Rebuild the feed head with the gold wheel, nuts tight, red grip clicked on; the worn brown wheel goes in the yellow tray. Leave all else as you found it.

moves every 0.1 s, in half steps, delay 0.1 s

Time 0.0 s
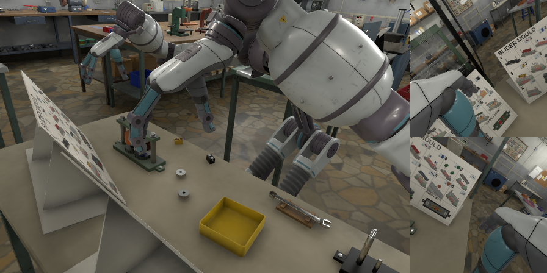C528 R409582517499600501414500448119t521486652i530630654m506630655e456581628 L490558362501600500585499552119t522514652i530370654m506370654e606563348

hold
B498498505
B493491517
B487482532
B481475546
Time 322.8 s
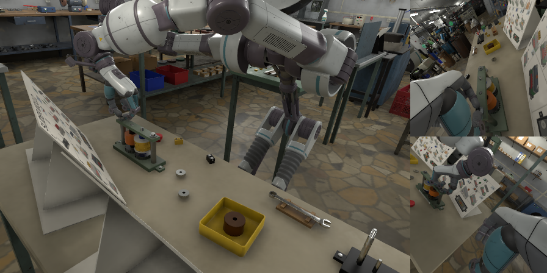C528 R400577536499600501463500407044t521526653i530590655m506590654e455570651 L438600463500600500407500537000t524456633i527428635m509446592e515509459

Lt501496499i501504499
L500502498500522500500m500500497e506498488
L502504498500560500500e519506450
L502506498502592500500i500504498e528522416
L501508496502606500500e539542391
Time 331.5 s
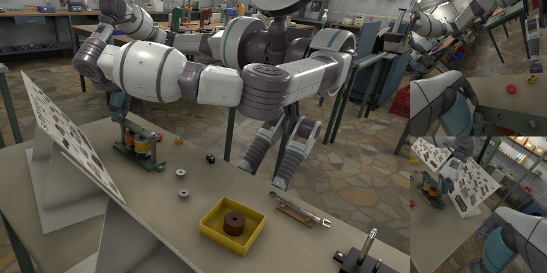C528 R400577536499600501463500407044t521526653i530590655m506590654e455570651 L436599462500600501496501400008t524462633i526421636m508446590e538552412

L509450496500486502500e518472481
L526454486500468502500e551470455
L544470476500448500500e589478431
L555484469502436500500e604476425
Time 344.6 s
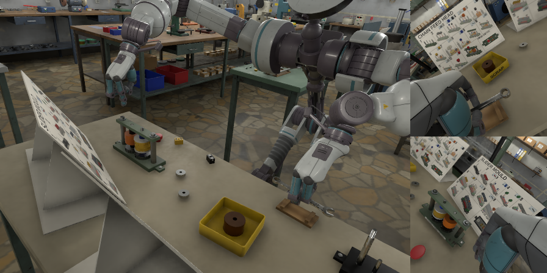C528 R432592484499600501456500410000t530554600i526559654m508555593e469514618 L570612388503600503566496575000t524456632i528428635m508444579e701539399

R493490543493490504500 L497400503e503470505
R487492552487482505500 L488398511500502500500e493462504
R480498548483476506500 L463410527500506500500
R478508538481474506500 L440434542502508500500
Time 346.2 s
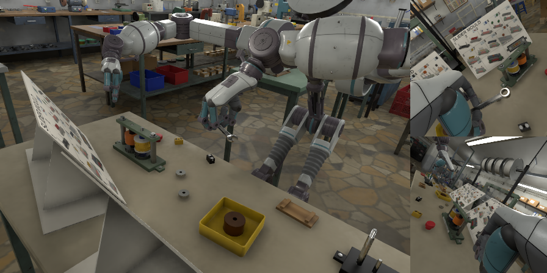C528 R418598502505589456513455412000t530554600i526559654m508555593e473545640 L511588429502600503586497552000t524456632i528428635m508444578e638518396

L412502565501512504500e406500519
L412502563501514504500e409502523
L412502563500514502500e412500526
L414504563500512502500e411504531
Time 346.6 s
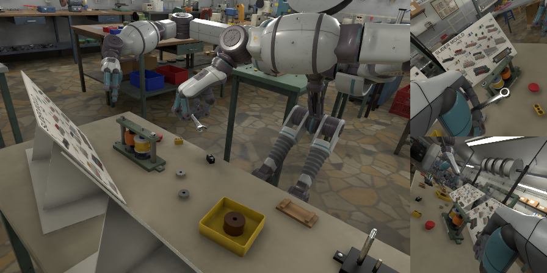C528 R418597502505590456513456411000t530554600i526559654m508555593e473545639 L492589443502600503590497543000t524456632i528428635m508444578e618518401

L412502563500512502500e409506535
L412502563501514504500e416510536
L412500563501514504500e417510539
L414504563500512502500e418512543
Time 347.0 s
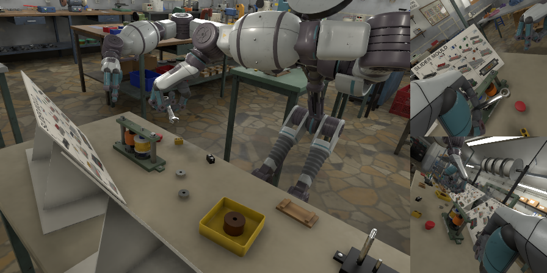C528 R418597502505590456513456411000t530554600i526559654m508555593e473545639 L475589455501600504594497535000t524456632i528428635m508444578e603519407

L414502563498512502500e420512547
L412504563499514504500e421514551
L411502561501514504500e422516555
L411502561501512504500e427522556
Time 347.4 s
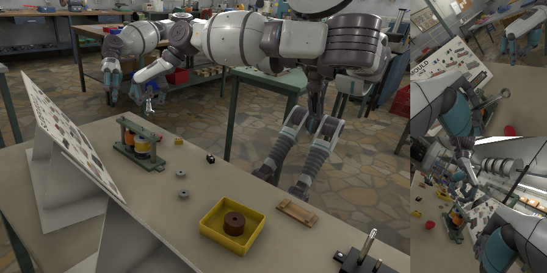C528 R418597502505590456513456411000t530554600i526559654m508555593e473544639 L454590470501600504597498525000t524456632i528428635m508444578e581522421

L413504561501512504500e427524560
L419512557500512502500e431536559
L433524548498510502500e442562544
L450534534499508504500e457578528
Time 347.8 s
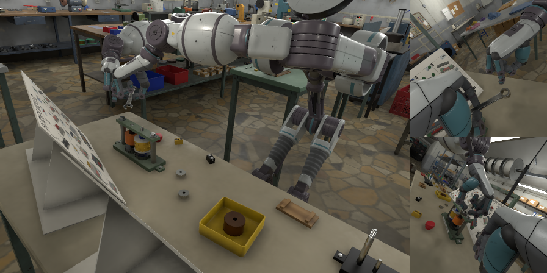C528 R418597502505590456513456411000t530554600i526559654m508555593e473545639 L439592481501600504599498517000t524456632i528428635m508444578e569527431

L474534514501504504500e481564508
L494526501e495544497
L501510496
hold
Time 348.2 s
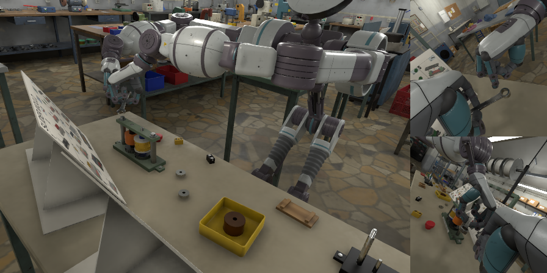C528 R418598502505590456513456411000t530554600i526559654m508555593e473545639 L434598485500600505599499514000t524456632i528428635m508444578e563540434

L500498500
hold
hold
L499506496497498495500
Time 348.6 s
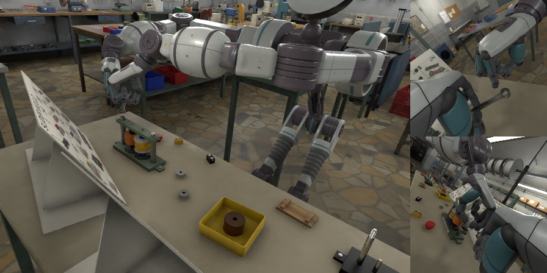C528 R418597502505590456513455411000t530554600i526559654m508555593e473545640 L434598485500600504599500514000t524456632i528428635m508444578e563541434

L501512496493496489500
L501510494494496491500
L502504491
L505502487
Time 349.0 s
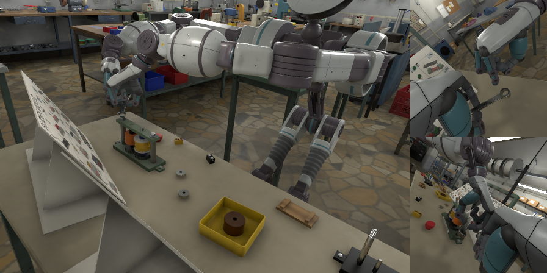C528 R418597502505589456513455411000t530554600i526559654m508555593e473545640 L434600483505600501598495517000t524456632i528428635m508444578e561540436

R502500498500498500500 L506500488
L503500493
R500500500
hold
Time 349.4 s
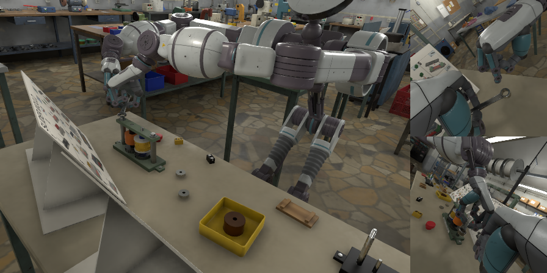C528 R418597502505590456514455412000t530554600i526559654m508555593e473545639 L435600481505600501598495517000t524456632i528428635m508444578e562541435

hold
L502500498t503492497
L501500496
L503500495
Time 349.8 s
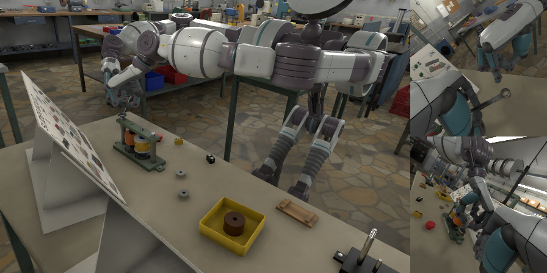C528 R418597502505589456514455412000t530554600i526559654m508555593e473545639 L435600481505600501598495517000t525456632i528428635m508444578e562541435

L503500495
L501500496
hold
hold
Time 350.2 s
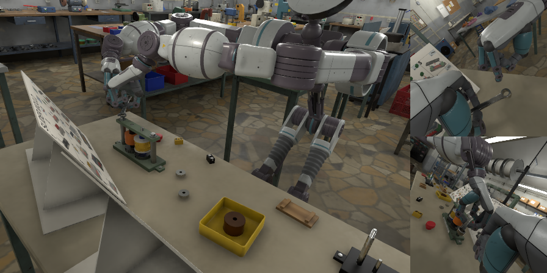C528 R418597502505589456514455412000t530554600i526559654m508555593e473545639 L435600480505600501598495517000t525456632i528428635m508444578e562541435

hold
L502502498
L502504498
L502506498
L500506498
hold
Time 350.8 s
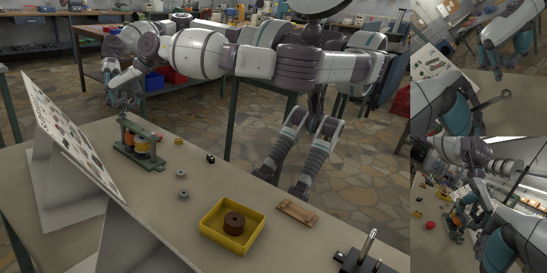C528 R418597502505589456514455412000t530554600i526559654m508555593e473545639 L435601480505600501598495517000t525456632i528428635m508444578e563542434

L500500498
L502498498
L503498495
L503498493
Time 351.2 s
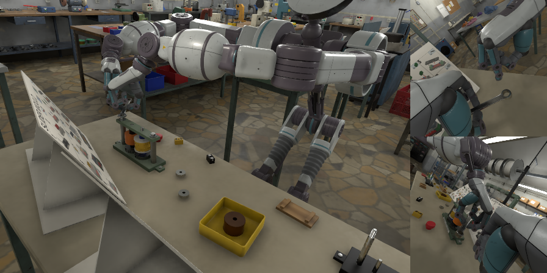C528 R418597502505589456514455412000t530554600i526559654m508555593e473545639 L435601480505600501598495517000t525456632i528428635m508444578e563542434

R500500500 L501498494
hold
hold
L499498504
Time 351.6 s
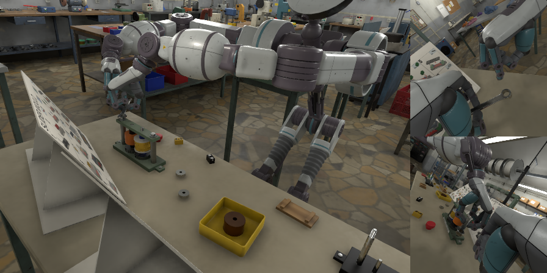C528 R418597502505589456514455412000t530554600i526559654m508555593e473545639 L436601479505600501598495517000t525456633i528428635m508444578e563542434

L496496511
L493494516
L493492522502500500500
L492490527508500500500
